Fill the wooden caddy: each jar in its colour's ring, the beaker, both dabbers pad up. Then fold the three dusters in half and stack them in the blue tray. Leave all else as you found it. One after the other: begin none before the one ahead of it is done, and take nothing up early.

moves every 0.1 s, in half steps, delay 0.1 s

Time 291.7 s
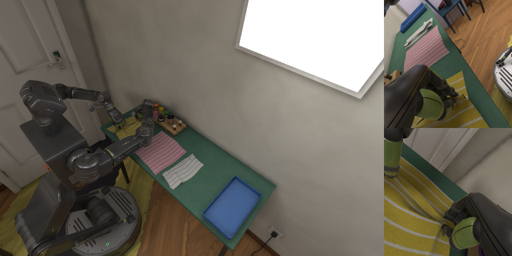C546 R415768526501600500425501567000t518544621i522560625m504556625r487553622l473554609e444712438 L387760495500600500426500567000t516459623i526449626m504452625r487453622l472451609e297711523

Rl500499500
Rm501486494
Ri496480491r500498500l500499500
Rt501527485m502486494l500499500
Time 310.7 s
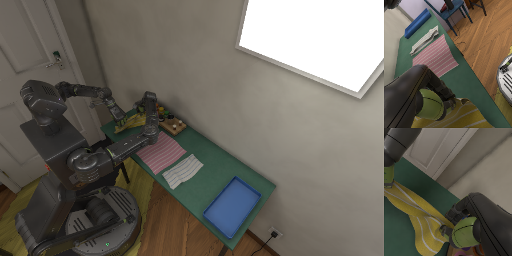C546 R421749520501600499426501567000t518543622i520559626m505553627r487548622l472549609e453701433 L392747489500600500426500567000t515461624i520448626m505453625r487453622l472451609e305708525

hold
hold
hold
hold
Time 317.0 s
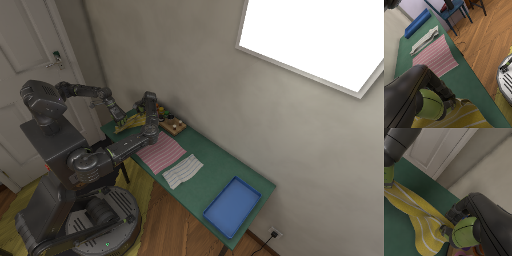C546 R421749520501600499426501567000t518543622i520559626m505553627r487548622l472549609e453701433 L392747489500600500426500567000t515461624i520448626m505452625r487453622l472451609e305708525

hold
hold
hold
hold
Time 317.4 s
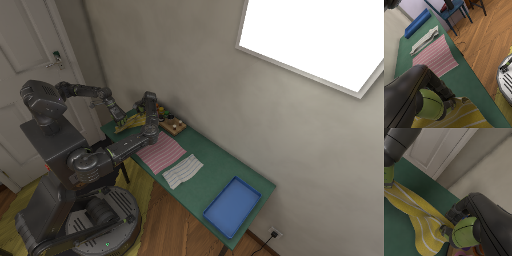C546 R421749520501600499426501567000t518543622i520559626m505553627r487548622l472549609e453701433 L392747489500600500426500567000t515461624i520448626m505452625r487453622l472451609e305708525

hold
hold
hold
hold
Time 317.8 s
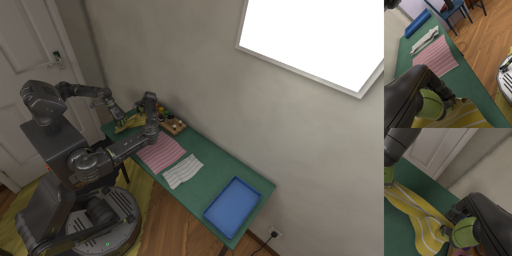C546 R421749520501600499426501567000t518543622i520559626m505553627r487548622l472549609e453701433 L392747489500600500426500567000t515461624i520448626m505452625r487453622l472451609e305708525

hold
hold
hold
hold
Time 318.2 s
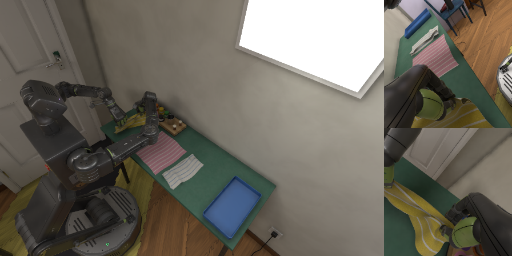C546 R421749520501600499426501567000t518543622i520559626m505553627r487548622l472549609e453701433 L392747489500600500426500567000t515461624i520448626m505452625r487453622l472451609e305708525

hold
hold
hold
hold
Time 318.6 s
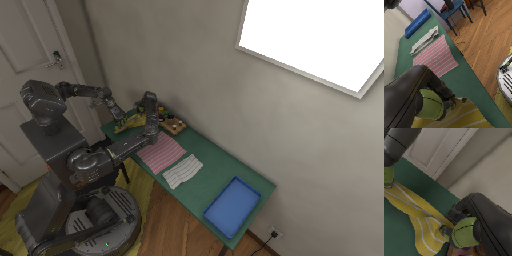C546 R421749520501600499426501567000t518543622i520559626m505553627r487548622l472549609e453701433 L392747489500600500426500567000t515461624i520448626m505452625r487453622l472451609e305708525

hold
hold
hold
hold
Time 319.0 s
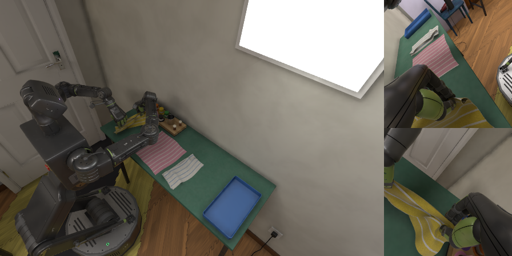C546 R421749520501600499426501567000t518543622i520559626m505553627r487548622l472549609e453701433 L392747489500600500426500567000t515461624i520448626m505452625r487453622l472451609e305708525

R505494493 L505494493
R509490489 L508490490
R513486486 L512488488e518492503
R513486486 L515488485e520492504
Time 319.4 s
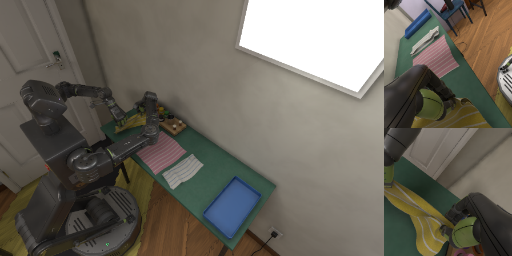C546 R422748519501600499426501567000t518543622i520559626m505553627r487548622l472549609e455701431 L394746488500600500426500567000t515461624i520448626m505452625r487453622l472451609e307707526

R515486485 L516488483
R516484483 L516486483
R516484483 L516484483
R519484482e514486488 L517486481
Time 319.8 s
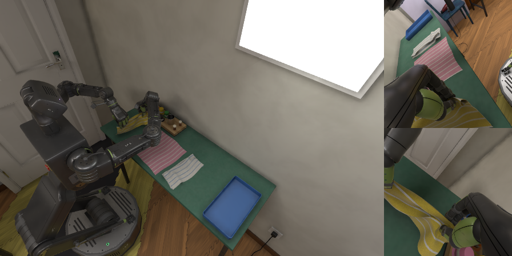C546 R426745516501600499426501567000t518543622i520559626m505553627r487548622l472549609e457700428 L397744485500600500426500567000t515461624i520448626m505452625r487453622l472451609e312707527

R519486482 L519488482
R519486482 L519488482
R517488481 L519488482
R519490482 L519490482
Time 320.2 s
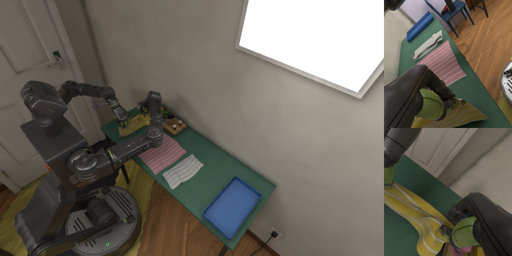C546 R430743513501600499426501567000t518543622i520559626m505553627r487548622l472549609e461698425 L401741481500600500426500567000t515461624i520448626m505452625r487453622l472451609e317706527

R519490482 L519490482
R519490480 L519490482
R517490479 L519490480
R517490481 L517492479
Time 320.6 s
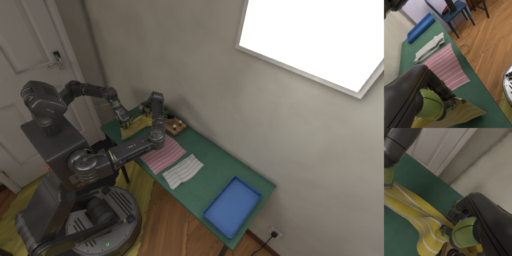C546 R434741509501600499426501567000t518543622i520559626m505553627r487548622l472549609e464698421 L405740478500600500426500567000t515461624i520448626m505452625r487453622l472451609e323706527

R519492482 L517494481
R519496482 L519496482e525494497
R519500480 L519500482e526496496
R516504483 L518504484e521502496
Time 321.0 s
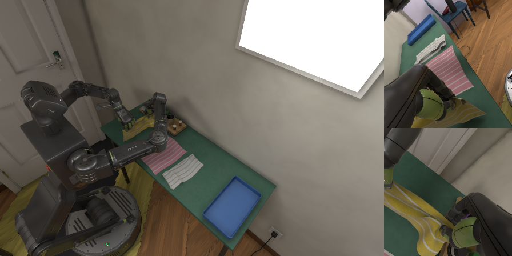C546 R438740506501600499426501567000t518543622i520559626m505553627r487548622l472549609e466697417 L409739474500600500426500567000t515461624i520448626m505452625r487453622l472451609e329705526

R508512490 L508514490e510508498
R498518499 L496518498
R489516506 L489516506
R482512512 L485512511
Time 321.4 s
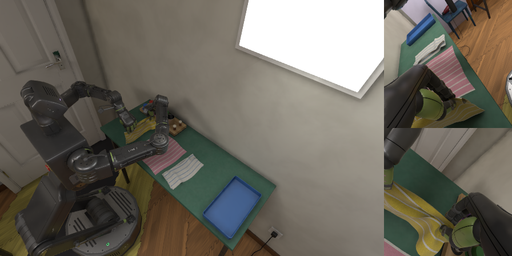C546 R439744505501600499426501567000t518543622i520559626m505553627r487548622l472549609e466699417 L410743473500600500426500567000t515461624i520448626m505452625r487453622l472451609e329707526

R481512514 L481512514
R481510514 L480510516
R481508514 L481508514
R481508514 L481508514
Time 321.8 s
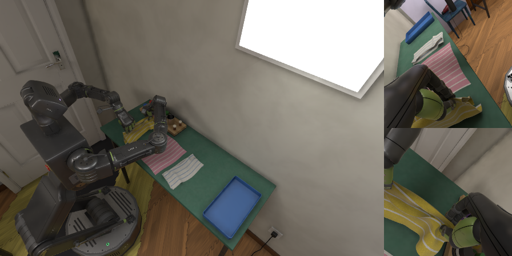C546 R436746508501600499426501567000t518543622i520559626m505553627r487548622l472549609e464701420 L407745476500600500426500567000t515461624i520448626m505452625r487453622l472451609e323708526

R484506513 L482508512
R485506511 L485506511
R487504510 L487504510
R488504508 L489504506
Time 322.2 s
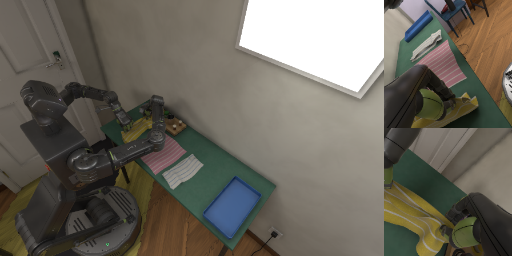C546 R432748511501600499426501567000t518543622i520559626m505553627r487548622l472549609e461702423 L403747479500600500426500567000t515461624i520448626m505452625r487453622l472451609e318709526

L494502504
hold
hold
hold
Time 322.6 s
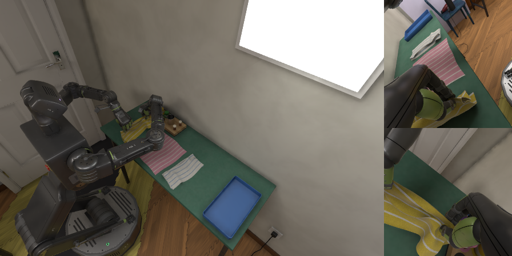C546 R431749512501600499426501567000t518543622i520559626m505553627r487548622l472549609e461702424 L402748481500600500426500567000t515461624i520448626m505452625r487453622l472451609e317709526

hold
L499498497
hold
hold
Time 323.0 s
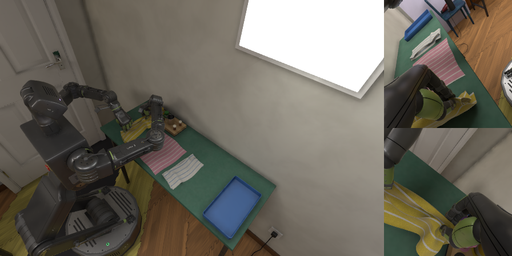C546 R431749512501600499426501567000t518543622i520559626m505553627r487548622l472549609e461702424 L402748480500600500426500567000t515461624i520448626m505452625r487453622l472451609e317709526

hold
hold
hold
hold
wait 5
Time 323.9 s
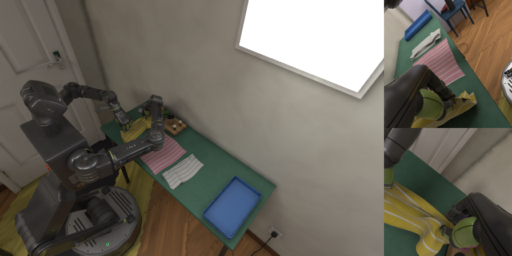C546 R431749512501600499426501567000t518543622i520559626m505553627r487548622l472549609e461702424 L402748480500600500426500567000t515461624i520448626m505452625r487453622l472451609e317709526

hold
hold
hold
hold
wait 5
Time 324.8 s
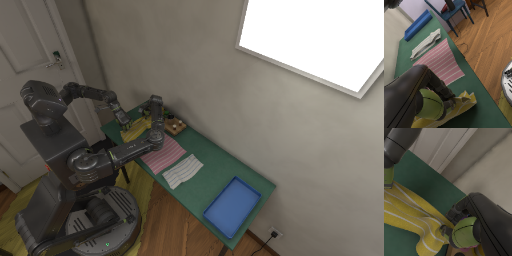C546 R431749512501600499426501567000t518543622i520559626m505553627r487548622l472549609e461702424 L402748480500600500426500567000t515461624i520448626m505452625r487453622l472451609e317709526

hold
hold
hold
hold
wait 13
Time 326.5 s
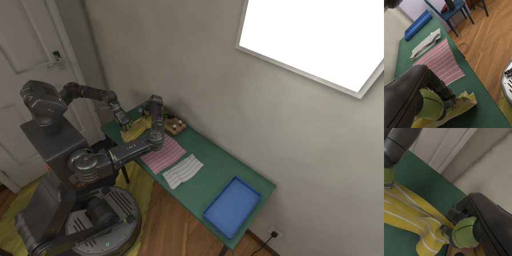C546 R431749512501600499426501567000t518543622i520559626m505553627r487548622l472549609e461702424 L402748480500600500426500567000t515461624i520448626m505452625r487453622l472451609e317709526

hold
hold
hold
hold
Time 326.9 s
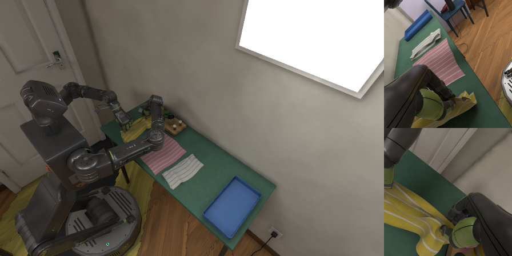C546 R431749512501600499426501567000t518543622i520559626m505553627r487548622l472549609e461702424 L402748480500600500426500567000t515461624i520448626m505452625r487453622l472451609e317709526

hold
hold
hold
hold
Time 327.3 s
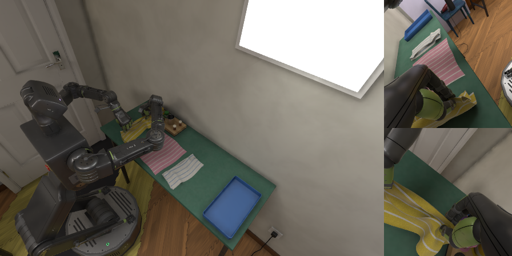C546 R431749512501600499426501567000t518543622i520559626m505553627r487548622l472549609e461702424 L402748480500600500426500567000t515461624i520448626m505452625r487453622l472451609e317709526

hold
hold
hold
hold
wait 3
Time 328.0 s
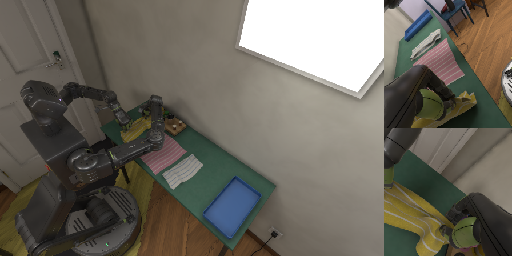C546 R431749512501600499426501567000t518543622i520559626m505553627r487548622l472549609e461702424 L402748480500600500426500567000t515461624i520448626m505452625r487453622l472451609e317709526

hold
hold
hold
hold
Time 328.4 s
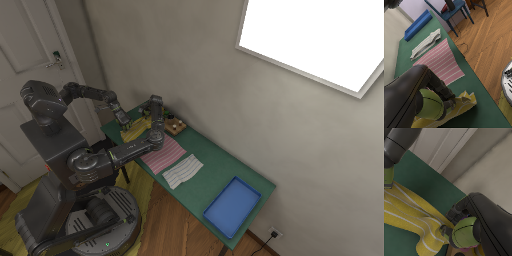C546 R431749512501600499426501567000t518543622i520559626m505553627r487548622l472549609e461702424 L402748480500600500426500567000t515461624i520448626m505452625r487453622l472451609e317709526

hold
hold
hold
hold
hold
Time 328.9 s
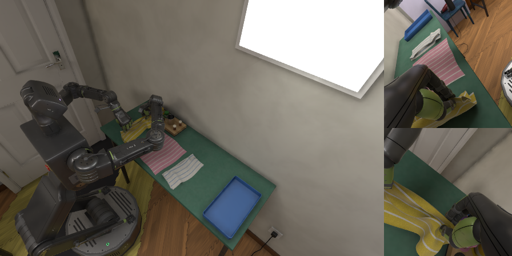C546 R431749512501600499426501567000t518543622i520559626m505553627r487548622l472549609e461702424 L402748480500600500426500567000t515461624i520448626m505452625r487453622l472451609e317709526

hold
hold
hold
hold
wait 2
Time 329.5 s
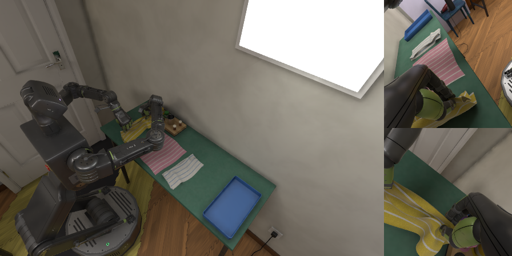C546 R431749512501600499426501567000t518543622i520559626m505553627r487548622l472549609e461702424 L402748480500600500426500567000t515461624i520448626m505452625r487453622l472451609e317709526

hold
hold
hold
hold
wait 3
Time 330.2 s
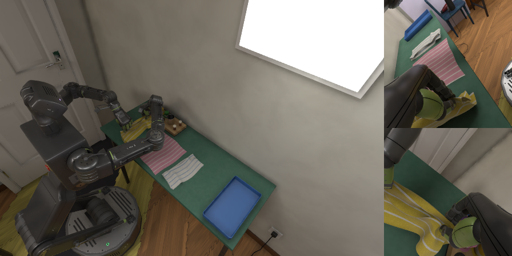C546 R431749512501600499426501567000t518543622i520559626m505553627r487548622l472549609e461702424 L402748480500600500426500567000t515461624i520448626m505452625r487453622l472451609e317709526

hold
hold
hold
hold
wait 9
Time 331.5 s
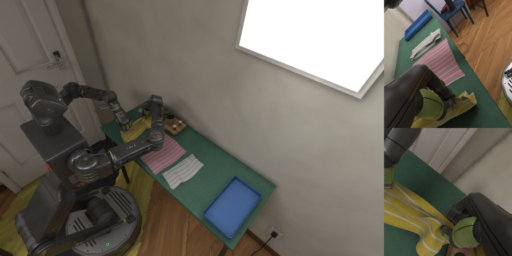C546 R431749512501600499426501567000t518543622i520559626m505553627r487548622l472549609e461702424 L402748480500600500426500567000t515461624i520448626m505452625r487453622l472451609e317709526

hold
hold
hold
hold
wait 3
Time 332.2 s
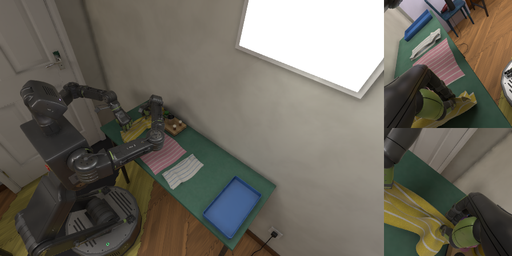C546 R431749512501600499426501567000t518543622i520559626m505553627r487548622l472549609e461702424 L402748480500600500426500567000t515461624i520448626m505452625r487453622l472451609e317709526

R496502500 L496502500
R491506505 L492506503
R488508508 L489508506
R486508507 L488510508
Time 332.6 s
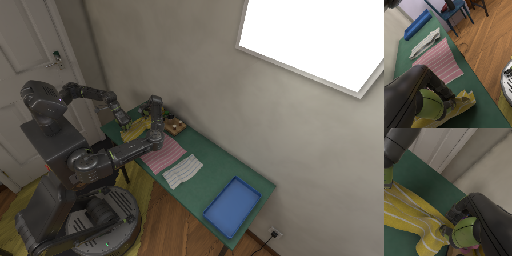C546 R429750514501600499426501567000t518543622i520559626m505553627r487548622l472549609e460703425 L400749482500600500426500567000t515461624i520448626m505452625r487453622l472451609e315710526

R485510509 L487512510
R486512512e487498516 L485514511
R485512511e487498516 L485514511
R485512509 L485514511
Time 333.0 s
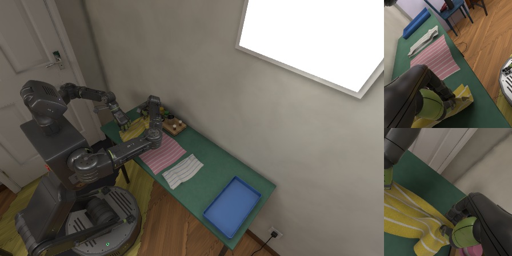C546 R426753516501600499426501567000t518543622i520559626m505553627r487548622l472549609e457703428 L398752484500600500426500567000t515461624i520449626m505452625r487453622l472451609e311710526

R485514509 L485514509
R487514510 L485516509
R487514510 L488516508
R488516508 L488516508
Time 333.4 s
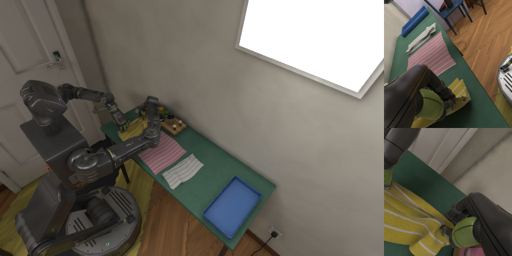C546 R423757519501600499426501567000t518543622i520559626m505553627r487548622l472549609e454705431 L394757487500600500426500567000t515461624i520449626m505452625r487453622l472451609e307712525

R488516508 L487516510
R488516508 L488518508
R488514508 L488518508
R488516508 L488518508
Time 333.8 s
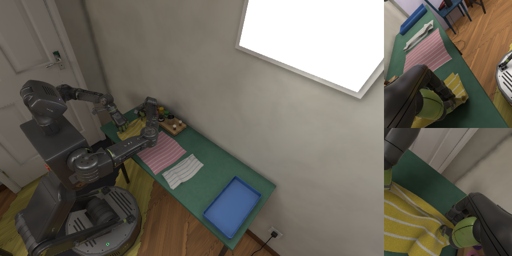C546 R421761521501600499426501567000t518543622i520559626m505553627r487548622l472549609e451707433 L392760489500600500426500567000t515461624i520449626m505452625r487453622l472451609e303713524

R488514508 L491516507
R491512505 L491514507
R492510503 L491510505
R493506501 L495506502
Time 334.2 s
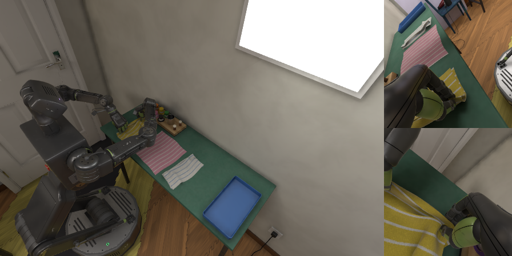C546 R418764523501600499425501567000t518543622i520559626m505553627r487548622l472549609e448709435 L390764491500600500426500567000t515461624i520449626m505452625r487453622l472451609e300713523

R497502501 L498502499
L499500497
hold
hold
hold
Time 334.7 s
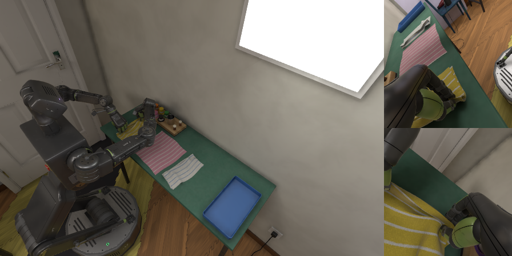C546 R418765523501600499426501567000t518543622i520559626m505553627r487548622l472549609e448709435 L389765491500600500426500567000t515461624i520449626m505452625r487453622l472451609e300714523

hold
R498496499 L498498499t503479491i500517493
R496496500t499507497i500492497m500497497r500506501l499506501 L497496501t502488495i501508497m499499499r500494500l498494501
R496496500t497491501i501504499m499510499r500514501l498515501 L495496502t501505499i502491501m499484501r499484501l498484502
R496496500t497480502i501512499m499514499r499522500l500522500 L495496502t500517501i501481500m500481501r499477500l500477501
R495496502t497477502i501514500m500518499r501516499l501519499 L496498500t500520502i500481500m500478501r500482500l501483499
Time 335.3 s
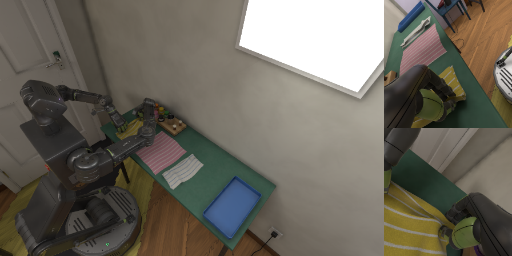C546 R417764524501600499426501567012t516535623i521563625m504561626r487561623l471563610e447709436 L388764492500600500426500567010t516465623i521441626m504440626r486438623l470436611e299713523

R495496502t499485501 L496498500t499515501i500485499m500488499r501489499
R496496500m500506500r501505500 L497496501t500505500i500494499m500494499l501495499
R497496501t500499500r500504500 L497496501i500499499
R497498501 L497496503
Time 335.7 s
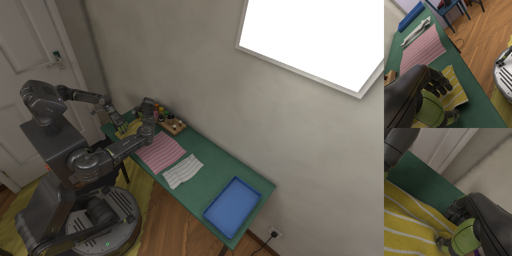C546 R416764525501600499426501567038t515521624i521573625m504573625r488573622l472575609e446709437 L387764493500600500426500567036t515479624i521427625m504428625r487427622l472426609e298713523

R496496500 L495496502
R494496500 L496496500
R496496500 L496498500
hold
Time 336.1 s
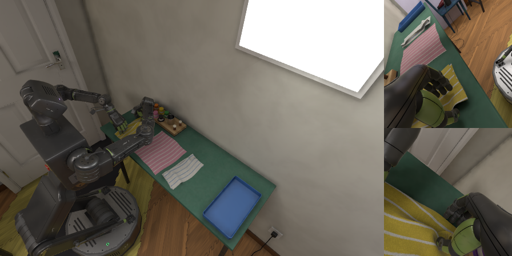C546 R415764526501600499426501567037t515521624i521573625m504573625r488573622l472575609e445709438 L387764494500600500426500567036t515479624i521428625m504427625r487427622l472425609e297713523

hold
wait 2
R499492497 L501492498
R499486497 L499486497
R501480498 L499480497
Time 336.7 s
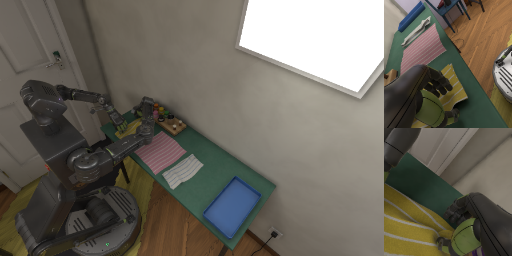C546 R415763526501600499426501567037t515521624i521573625m504573625r488573622l472575609e445708438 L386763494500600500426500567036t515479624i521428625m504427625r487427622l472425609e297712523

R501476498 L500476496
R499472497 L502472496
R500468496 L503468497e502482505
R505464493 L505466493
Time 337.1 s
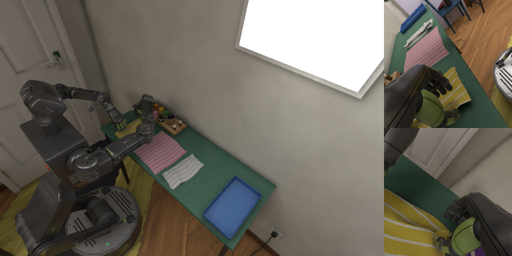C546 R415757526501600499426501567037t515521624i521573625m504573625r488573622l472575609e446706438 L387757494500600500426500567036t515479624i521428625m504427625r487427622l472425609e297710523

R508462490 L508464490
R509466489 L509464489
R509468489e511480494 L509468489
R509470489e510478496 L509470489
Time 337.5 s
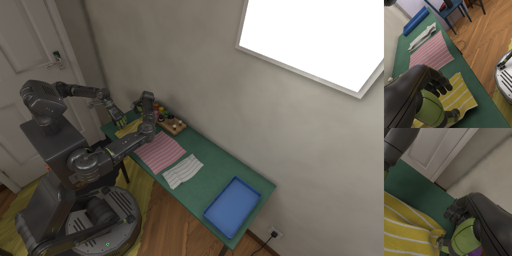C546 R417750524501600499426501567037t515521624i521573625m504573625r488573622l472575609e449702436 L388750492500600500426500567036t515479624i521428625m504427625r487427622l472425609e299707525

R507474490 L508474490
R506480492 L506480492
R503484493 L505484493
hold
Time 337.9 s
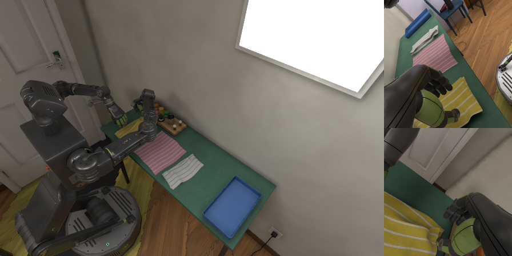C546 R418746523501600499426501567037t515521624i521573625m504573625r488573622l472575609e451699435 L390746491500600500426500567036t515479624i521428625m504427625r487427622l472425609e302706525

R501494498
hold
hold
R509498489t500494500i500506500m500506500r500506500l501506500 L508498490t500506500i500494500m500494500r500494500l501494500
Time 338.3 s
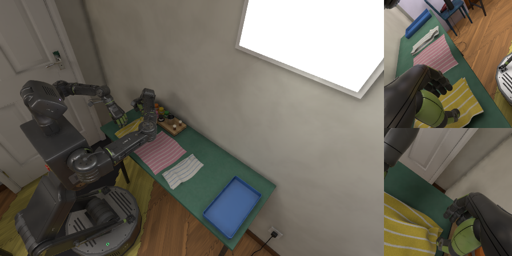C546 R419746523501600499426501567037t515521624i521573625m504573625r488573622l472575609e450699435 L390745491500600500426500567036t515479624i521428625m504427625r487427622l472425609e302706525

R517498479t500487500i500513500m500513500r500513500l501514500 L517498481t500513500i500487500m500487500r500487500l501487500
R527498472 L526498474
R532498470 L532498470
R538500466m500502500l500501500 L536498465l500498500
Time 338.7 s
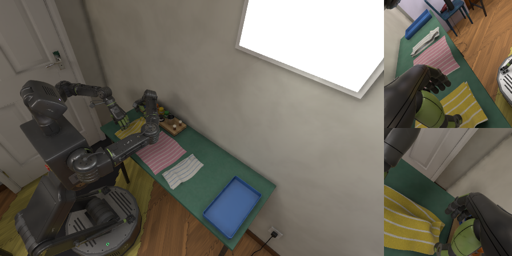C546 R424745518501600499426501567062t515509624i522585625m504585625r488586622l473588609e455699430 L395746486500600500426500567061t515491624i521415625m504415625r487415622l473413609e309707526

R543500460 L540500462
R548500453 L545500456e560500501
R554500449 L551498450
R557500448e534498449 L555498447
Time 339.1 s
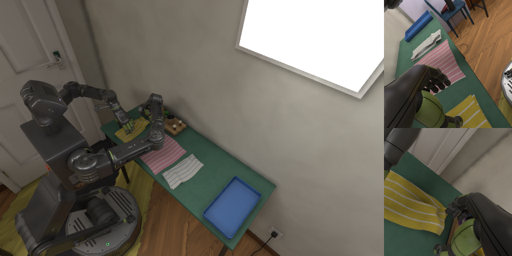C546 R434746509501600499426501567063t515508624i522586625m504586625r488586622l473588609e463701421 L405746477500600500426500567062t515492624i521415625m504415625r487414622l473412609e322708527

R557500446 L555500447
R558498444 L557500448
R558498444 L557500448
R557498446 L555500447
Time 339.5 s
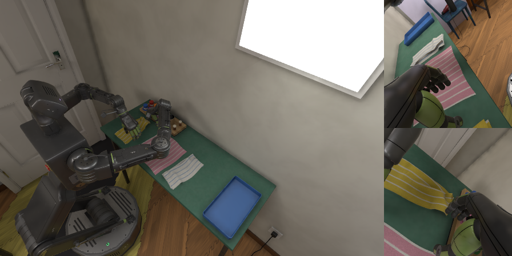C546 R448746497501600500426501567063t515508624i521586625m504586625r488586622l473588609e470701409 L418746466499600500426499567062t515492624i521415625m504415625r487414622l473412609e339709523

R557500446 L554500449
R557500446e518496451 L554498449
R557502448 L554500449
R553508453 L548508453
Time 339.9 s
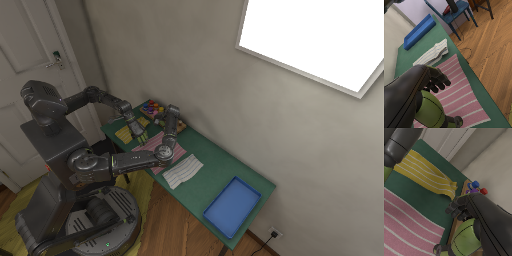C546 R461747486501600499426501567063t515508624i521586625m504586625r488586622l473588609e474701398 L430747455499600500426499567062t515492624i521415625m504415625r487414622l473412609e354709517

R546516459 L543516460
R536524467 L533524468499498497500e534508475
R528528475500498500500 L523528475
R521526481 L517528481
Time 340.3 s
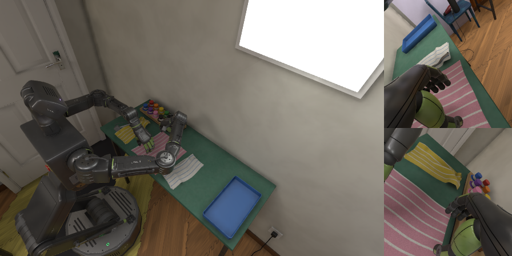C546 R470752478500600500425501566063t515508624i521586625m504586625r488586622l473588609e476704392 L439752447500600500425500566062t515492624i521415625m504415625r487414622l473412609e363711512

R518522484 L513524484
R512518488 L509518489
R508512492 L508512492499498497500
R502506496
